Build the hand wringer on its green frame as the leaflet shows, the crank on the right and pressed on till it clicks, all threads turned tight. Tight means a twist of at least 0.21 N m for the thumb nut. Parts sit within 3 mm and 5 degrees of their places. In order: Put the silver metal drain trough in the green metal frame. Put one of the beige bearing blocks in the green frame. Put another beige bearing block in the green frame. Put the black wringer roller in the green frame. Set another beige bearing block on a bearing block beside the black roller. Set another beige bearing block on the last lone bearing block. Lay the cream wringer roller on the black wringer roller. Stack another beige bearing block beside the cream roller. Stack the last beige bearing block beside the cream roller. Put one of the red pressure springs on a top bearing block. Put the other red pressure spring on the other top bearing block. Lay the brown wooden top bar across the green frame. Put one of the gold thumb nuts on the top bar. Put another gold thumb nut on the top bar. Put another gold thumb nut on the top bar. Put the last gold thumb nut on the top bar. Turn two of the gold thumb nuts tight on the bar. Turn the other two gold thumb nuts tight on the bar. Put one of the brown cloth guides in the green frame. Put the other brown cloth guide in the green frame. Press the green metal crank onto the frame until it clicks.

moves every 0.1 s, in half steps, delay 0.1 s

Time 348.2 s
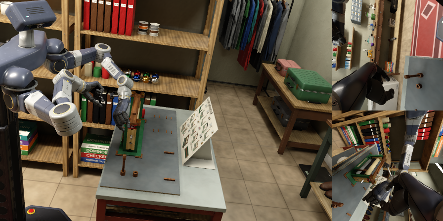C527 R444674597572569503501494600018t515524624i515570626m506544574r490540566l479539560e430641495 L477712597558576472544500590011t515472624i516435624m506456573r490460565l479461559e429648700

L503570450494480486500m500500501e559452418
L498570472496490489500t500502500e549466420
L496558489e531490446
L498538499499498497500e514514480
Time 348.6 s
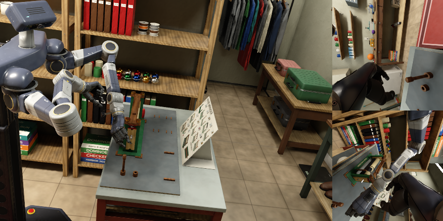C527 R444674597572569503502494600018t515524624i515570626m506544574r490540566l479539560e430641495 L478726590566571476535500594020t515477625i515429625m506456574r490459566l478461560e439639684

L495520502e505518494
Le501510498
hold
hold
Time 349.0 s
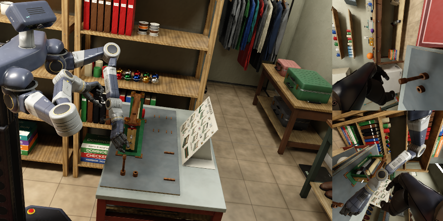C527 R444674597572569503501494600018t515524624i515570626m506544574r490540566l479539560e430641495 L478729590566571476534500594020t515477624i515429625m506456574r490459566l478461560e440641683

hold
hold
hold
L497514496501500498500
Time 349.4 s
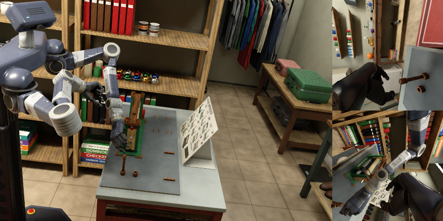C527 R444674597572569503501494600018t515524624i515570626m506544574r490540566l479539560e430641495 L478729590566571476534500594020t515477624i515429625m506456574r490459566l478461560e440641683

L496532494
L496540496
L496544498
L497538501e499554511
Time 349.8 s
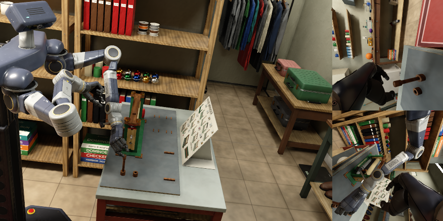C527 R444674597572569503502494600018t515524624i515570626m506544574r490540566l479539560e430641495 L478739589567571476534500594020t515477624i515429625m506456574r490459566l478461560e442646680

L497526501t500495500i500504500e497544510
L497514501t500494500i500505500e497522505
Li500505500e499510502
Lt500495500i500506500e499504502
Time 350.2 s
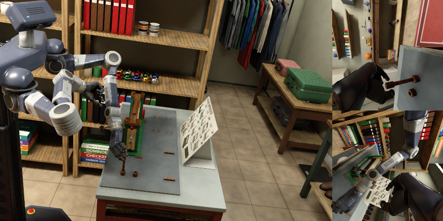C527 R444674597572569503501494600018t515524624i515570626m506544574r490540566l479539560e430641495 L478742589567571476534500594013t515472624i515433626m506456574r490459566l478461560e442652681

Lt500496500i500505500e499504502
Lt500496500i500506500e499504502
Lt500496500i500506500e499504502
Lt500496500i501506500e499504502
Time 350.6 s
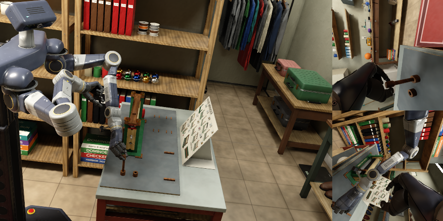C527 R444674597572569503501494600018t515524624i515570626m506544574r490540566l479539560e430641495 L478742589567571476534500594005t515468625i515439626m506456574r490459566l478461560e442652681

Lt500499499i500502499e499504502
Lt501492497i502509497m500500499r500500499l500500499e499504502
Lt502484495i503515494m500500497r500500497l501500497e499506502
Lt502479493i503519492e499504502
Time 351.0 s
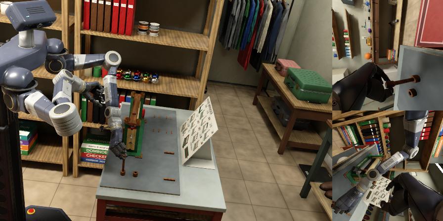C527 R444674597572569503501494600018t515524624i515570626m506544574r490540566l479539560e430641495 L478742589567570476534500594000t515463623i517446624m506456573r490459565l479461559e442652681

Lt501488496i501511495m500500497r500500497l501499497
L493498501500502500500t502489496i502511496m500500497r500500497l501500497
Lt502489495i502511495m500500497e492518516
L493496501t502488495i502513495m500500497r500500497l500500498e493514514
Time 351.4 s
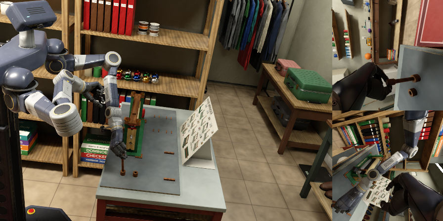C527 R444674597572569503501494600018t515524624i515570626m506544574r490540566l479539560e430641495 L479742589567570476535500594000t515459622i517449623m506456569r490460561l479461555e441654683

L493480501t502487495m500500497r500500497l500500498e496492507
L491460500m500500497l500500498e499462502
L489446504i502513494m500500497r500499497l500499498e497448501
L489440513500498500500t502489496i502511495m500500497e490446511
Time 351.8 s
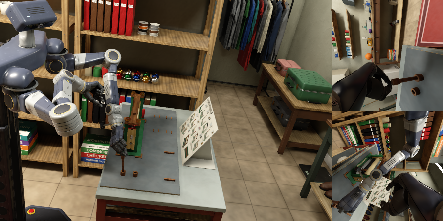C527 R444674597572569503501494600018t515524624i515570626m506544574r490540566l479539560e430641495 L478735589567570476535500594000t515459622i517449623m506456566r490460558l479460553e441646683

L484454532500496500500t500503502i499495502m500501506r500500505l500501505
L476474553500496500500t501499500i500500501m500501509r500501508l500501507
L478492543t502491497i502508497m500500505r500500505l500500504
L492496516t501502501i500497501m500499503r500499503l500500503
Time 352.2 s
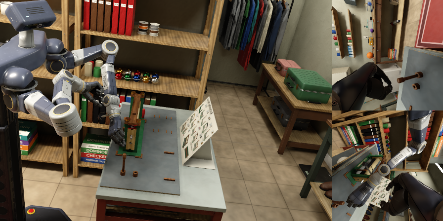C527 R444674597572569503501494600018t515524624i515570626m506544574r490540566l479539560e430641495 L474728598567571477532500595000t515459623i517448625m506457572r490460564l479461558e435640691

Li499496501m500500502r500500502
L499500497
Lt500502501i499497500
L503500490498500499500t500510500i499490500
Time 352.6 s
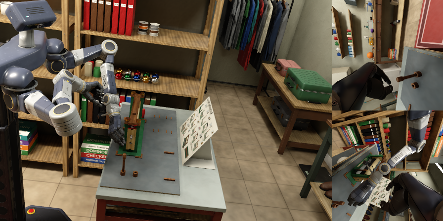C527 R444674597572569503501494600018t515524624i515570626m506544574r490540566l479539560e430641495 L474728598567571477532500595000t515462624i516444625m506457574r490460566l479461559e435640692

L509504478492502498500t500515500i499485500
L513506471490502497500i499487500
L513504473492502498500
L508502479494502499500
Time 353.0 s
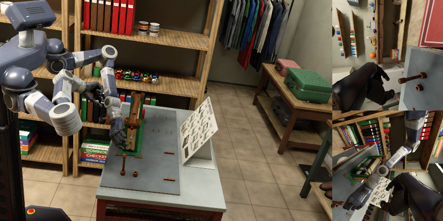C527 R444674597572569503501494600018t515524624i515570626m506544574r490540566l479539560e430641495 L477729592567568472534505594018t515476624i515430625m507457574r490460566l479461559e434652693

hold
L497498496
hold
hold
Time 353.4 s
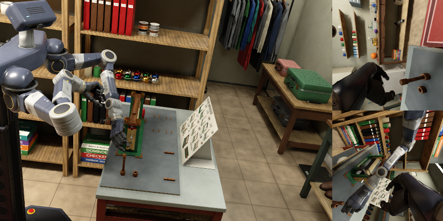C527 R444674597572569503501494600018t515524624i515570626m506544574r490540566l479539560e430641495 L478729591567568471534506594019t515477624i515429625m507457574r490460566l479461559e434656694

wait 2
L496516500
L496532500
L498540499
L496542498500502500500
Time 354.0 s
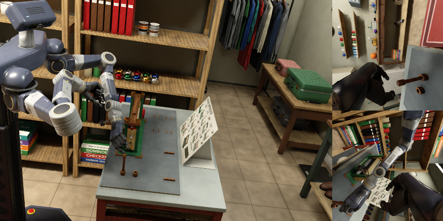C527 R444674597572569503501494600018t515524624i515570626m506544574r490540566l479539560e430641495 L478735591567568471534506594019t515477624i515429625m507457574r490460566l479461559e432664695

L496538500e476566504
L497528501t500496500i500504500e488536496
L496514498t500495500i500505500e495520497
Lt500495500i500505500e498508499
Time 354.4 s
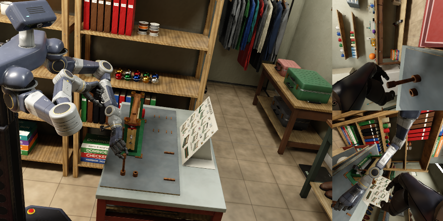C527 R444674597572569503501494600018t515524624i515570626m506544574r490540566l479539560e430641495 L478742591567568470535506594017t515476624i515431625m507457574r490460566l479461559e428675695

Lt500496500i500505500e498504499
Lt500496500i500505500e498504499
Li500505500e501502498
Lt500496500i501505500e500504500
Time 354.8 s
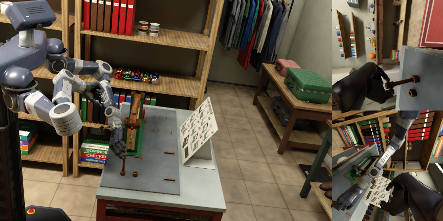C527 R444674597572569503501494600018t515524624i515570626m506544574r490540566l479539560e430641495 L477742591567568470535506594008t515470624i515437626m507457574r490460566l479461559e428674695

Lt500496500i501505500e498504499
Lt499500500i500502500e498504499
Lt500493498i501508497m500500499r500500499l500500499e498504499
Lt501485495i502515494m500500497r500500497l501500497e500504500
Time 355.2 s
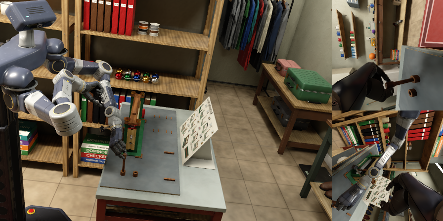C527 R444674597572569503501494600018t515524624i515570626m506544574r490540566l479539560e430641495 L477742591567568470535506594006t515469625i516440626m507457574r490460566l478461559e428675695

Lt502480493i503519492e500502500
L498494499m500500497r500500497l501499497e503496499
L498474499t502480493m500500497r500500497l501500497e512472499
L497454501m500500497l500500498e521442499
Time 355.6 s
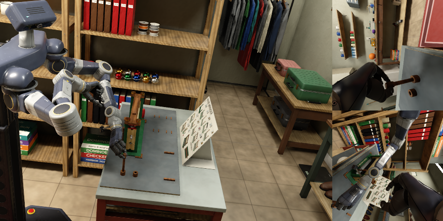C527 R444674597572569503501494600018t515524624i515570626m506544574r490540566l479539560e430641495 L478741591567568470535506594004t515468624i516441625m507457571r491460562l479460556e429671695

L495444506m500500497r500500497l500500498e520422501
L489444517502498501500e509422509
L478460543502496501500m500500497r499500497l500499498e477454533
L467480571500494500500e443488561
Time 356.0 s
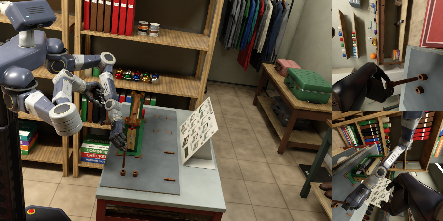C527 R444674597572569503502494600018t515524624i515570626m506544574r490540566l479539560e430641495 L475729596567569472533506594004t515468624i516441625m507456567r491460559l479460553e430656699

L458490593501492498500m500500497r500499498l500499498e401528585
L451496610503490499500e362556592
L450496618502490501500e336564577
L449496615502492501500m500499498r499499499l500499499
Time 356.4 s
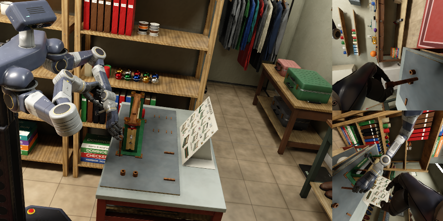C527 R444674597572569503501494600018t515524624i515570626m506544574r490540566l479539560e430641495 L465728620569569478527505596004t515468624i516441625m507456564r491459557l479459551e401664717

L456496614502490501500
L463498618504490502500e346530508
L474498623504490502500r500498499e371514493
L485498627502490501500e397508486
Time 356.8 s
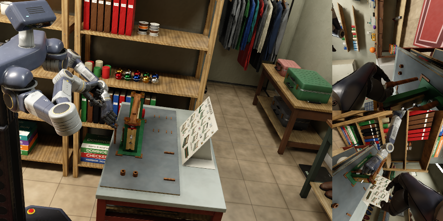C527 R444674597572569503501494600018t515524624i515570626m506544574r490540566l479539560e430641495 L458727643570569483520503598004t515468624i516441625m507455563r490458556l478458551e366672720

L497498626502490501500e428504486
L506498626504490502500e458502490
L517498627504490502500e482500495
L527498625502490501500e504498502
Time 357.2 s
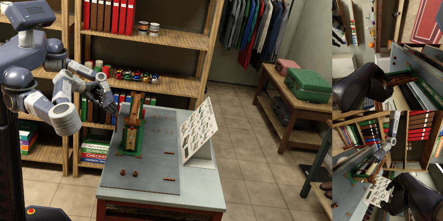C527 R444674597572569503501494600018t515524624i515570626m506544574r490540566l479539560e430641495 L458726672571570490513502599004t515468624i516441625m507455563r490457555l478458551e354673717

L533496622502488501500e521498506
L535496618504488502500e531496509
L532496610504490502500e536496509
L528498597502492501500e538496508
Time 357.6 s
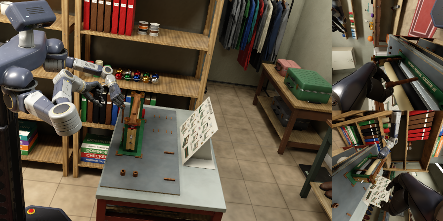C527 R444674597572569503501494600018t515524624i515570626m506544574r490540566l479539560e430641495 L465726699571571496505501600004t515468624i516441625m507455563r490457555l478458551e360672719

L520504571503494499500e533500505
L514514547503494499500e526508502
L506524523e516512499
L500528504
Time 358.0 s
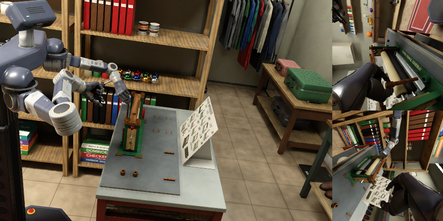C527 R444674598572569503501494600018t515524624i515570626m506544574r490540566l479539560e430641495 L470728714571571500500500600004t515468624i516441625m507455563r490457555l478458551e366674719

L498518499
hold
hold
hold
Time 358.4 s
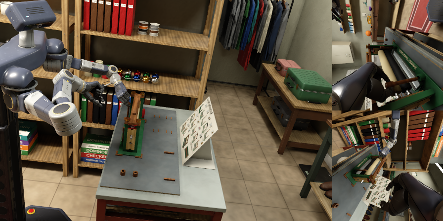C527 R444674597572569503501494600018t515524624i515570626m506544574r490540566l479539560e430641495 L470732715571571500500500600004t515468624i516441625m507455563r490457555l478458551e366675719

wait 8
Lt503480493i503518493
hold
hold
L497500496
L498504495
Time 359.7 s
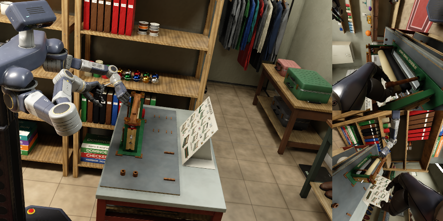C527 R444674597572569503501494600018t515524624i515570626m506544574r490540566l479539560e430641495 L470732715571571500500500600004t516468624i516441625m507455563r490457555l478458551e366675719

L499506493
L498508495
L497508496
L499508497
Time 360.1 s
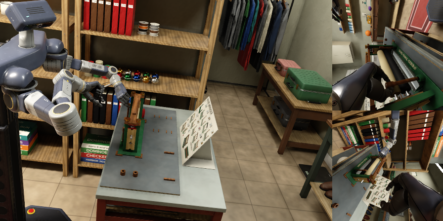C527 R444674597572569503501494600018t515524624i515570626m506544574r490540566l479539560e430641495 L470734714571571500500500600004t516468624i516441625m507455563r490457555l478458551e366677719

L498508499
L498508499
L498508499
L497508496
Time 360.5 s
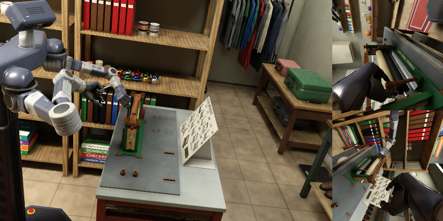C527 R444674597572569503501494600018t515524624i515570626m506544574r490540566l479539560e430641495 L470736714571571500500500600004t516468624i516441625m507455563r490457555l478458551e367678718

L497508496
L498508499
L498508499
L499508497
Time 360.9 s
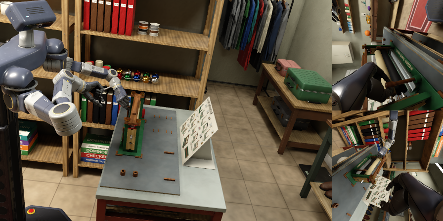C527 R444674597572569503501494600018t515524624i515570626m506544574r490540566l479539560e430641495 L470738714571571500500500600004t516468624i516441625m507455563r490457555l478458551e367679718

L499506497
hold
hold
hold
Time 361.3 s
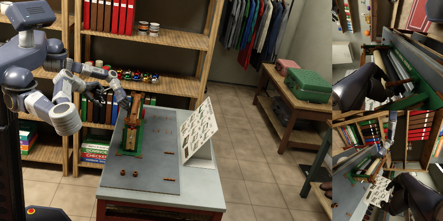C527 R444674597572569503501494600018t515524624i515570626m506544574r490540566l479539560e430641495 L470740714571571500500500600004t516468624i516441625m507455563r490457555l478458551e367680717

hold
Lt502488496i502511496
Lt500498500i500502500
Lt500501500i500499500
Lt500502500i500498500
Lt500503499i500497499
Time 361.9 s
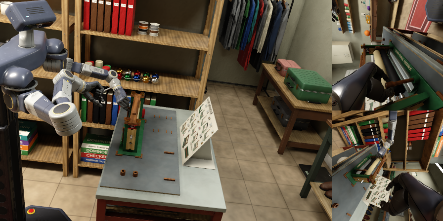C527 R444674597572569503501494600018t515524624i515570626m506544574r490540566l479539560e430641495 L470740714571571500500500600007t515470624i516439625m507455563r490457555l478458551e367680717

Lt500506500i499493500m500500502r500501501l500501501
Lt500507500i500492500r500501502
Li500494500m500501507r500502506l500501504
Lt500502500i500497500m499500506r500501504l501501503
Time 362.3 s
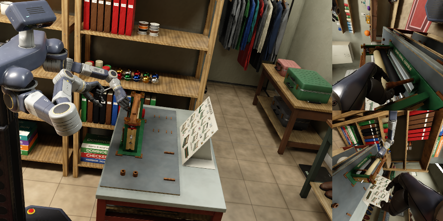C527 R444674597572569503501494600018t515524624i515570626m506544574r490540566l479539560e430641495 L470740714571571500500500600017t515475624i515432625m507455564r490458557l478459552e367680717

Lm499500506r500503505l501501506
Lm500500502r500502504
Lm500500502l500501504
Lm500500502r500500502l500500502
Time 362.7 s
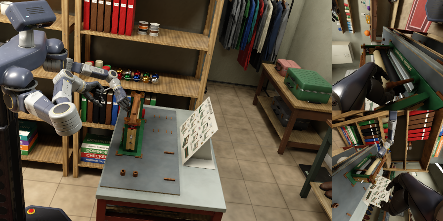C527 R444674597572569503501494600018t515524624i515570626m506544574r490540566l479539560e430641495 L470740714571571500500500600018t515477624i515430625m506456571r490461563l479461558e367680717

hold
Lm500500502r500499501
Lm500500502r500499501
Lr500499501
hold
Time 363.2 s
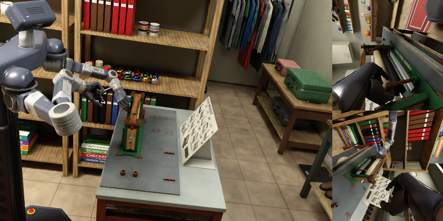C527 R444674597572569503501494600018t515524624i515570626m506544574r490540566l479539560e430641495 L470740714571571500500500600018t515477624i515430625m506456574r490460566l478461559e367680717

L496498498
L486486497e489486504
L470472496
L460456500
L456442498
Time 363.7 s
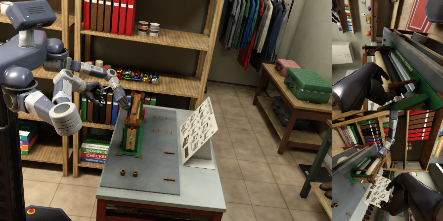C527 R444674597572569503501494600018t515524624i515570626m506544574r490540566l479539560e430641495 L466736714571571500500500600018t515477624i515430625m506456574r490460566l478461559e361677718

L470422498e465456507
L485406499e479444512
L495404497e490450511
L499412497e492454507
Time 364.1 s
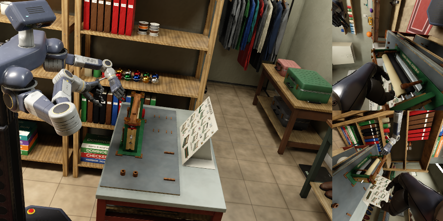C527 R444674597572569503501494600018t515524624i515570626m506544574r490540566l479539560e430641495 L461718714571571500500500600018t515477624i515430625m506456574r490460566l478461559e355666719

L499432497
L498452499
L498474499
L498490499
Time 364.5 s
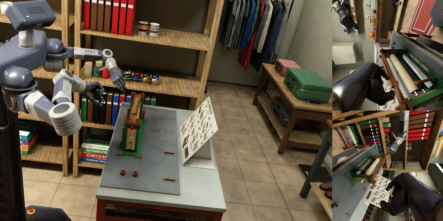C527 R444674597572569503501494600018t515524624i515570626m506544574r490540566l479539560e430641495 L461704714571571500500500600018t515477624i515430625m506456574r490460566l478461559e355661720

hold
hold
hold
Lt500503501i500496501m500500503
Lt499512502i500486502m499498518
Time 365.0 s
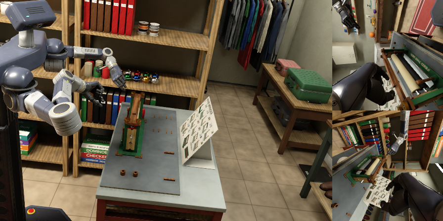C527 R444674597572569503501494600018t515524624i515570626m506544574r490540566l479539560e430641495 L461704714571571500500500600019t515477624i515429626m506456575r490460566l478461559e355661720

Lt500524501i503475501m498478540
Lt500530498i507472498m499456546
Lt500524497i506480497m499447531
Li506489497m502457511
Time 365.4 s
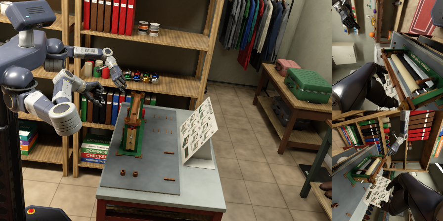C527 R444674597572569503501494600018t515524624i515570626m506544574r490540566l479539560e430641495 L461704714571571500500500600084t515507624i521398625m505417625r490460566l478461559e355661720

Lt500505499i503496499m502476501
hold
hold
B505505500
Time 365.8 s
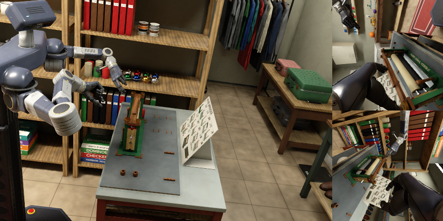C527 R444674597572569503501494600018t515524624i515570626m506544574r490540566l479539560e430641495 L461704714571571500500500600096t515512623i524394624m506394626r490460566l478461559e355661720

B515516500
B525526500
B531532500
B531532500
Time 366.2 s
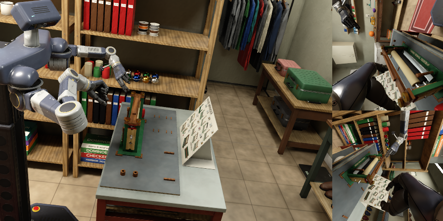C527 R456674609572569503501494600018t515524624i515570626m506544574r490540566l479539560e440641505 L472704726571571500500500600096t515512623i524394624m506393626r490460566l478461559e364661730

B525526500
B514515500
L483486485
hold
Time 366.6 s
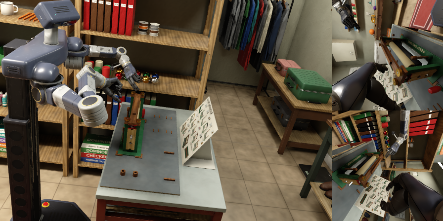C527 R462674616572570503501495600018t515524624i515570626m506544574r490540566l479539560e446641512 L479705732571571500500500600096t515512623i524394624m506393626r490460566l478461559e371660737

hold
hold
hold
hold
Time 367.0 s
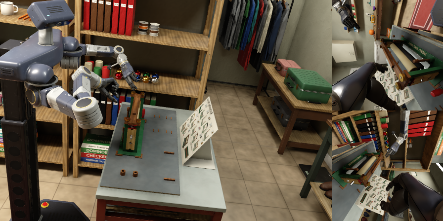C527 R461674615572569503502494600018t515524624i515570626m506544574r490540566l479539560e447641512 L478704731571571500500500600096t515512623i524394624m506393626r490460566l478461559e371661737

hold
hold
hold
hold
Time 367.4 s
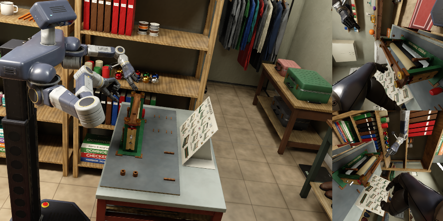C527 R461674614572569503501494600018t515524624i515570626m506544574r490540566l479539560e447641512 L477704731571571500500500600096t515512623i524394624m506393626r490460566l478461559e371661737

R500500500 L504504506500492504500t500492501i500512501m500509500
L508510515499480511500t500489501i500515501m500512500
L510512521497470519500t500486501i500513501m500511500
L510514525497462523500t500488500i500511500m500511500e513466506
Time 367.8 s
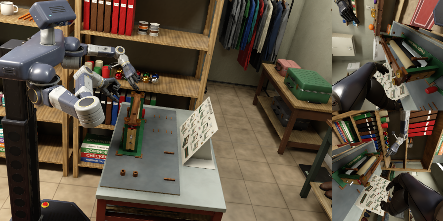C527 R461674615572569503502494600018t515524624i515570626m506544574r490540566l479539560e447641512 L479706734564576508486501599079t515501624i524409626m506404626r490460566l478461559e372658738

L513516531494456526500t500488500i500511500m500512500e519458507
L516518535491452527500t500487500i500510500m500512500e532456507
L519520538489450526500t500488500m500512500e537460507
L519522538487450527500t500496500i500505500m500505500e544468506
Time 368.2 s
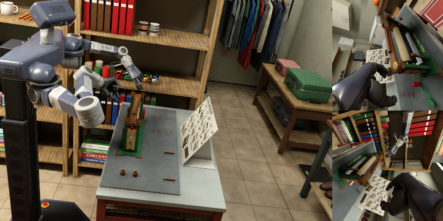C527 R461674615572569503502494600018t515524624i515570626m506544574r490540566l479539560e447641512 L482711743541589522452500588051t515486624i524420626m506419626r490460566l478461559e378649739

L516522539483450525500t500498500i500504500m500506500e545472505
L516520539480450521500t500501500i500501500m500501500e546476503
L515520541479450519500t500494499i500503499m500504499r500500499
L515524541478450518500t500498500i500501500m500501500r500500501
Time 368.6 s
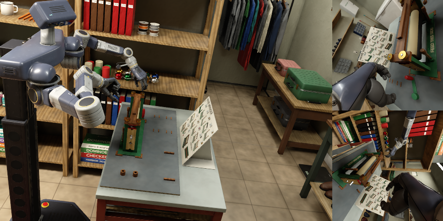C527 R461674615572569503501494600018t515524624i515570626m506544574r490540566l479539560e447641512 L485717753516597519422501563045t515483624i524424626m506423625r490460566l478461559e388644740

L513538540477452515500t500495499i500504499m500504499r499500500
L512556538478456513500t500501500i500499500m500501500r500500501
L512580530482464509500i500499500m500499500
L507600521487472504500m500499500
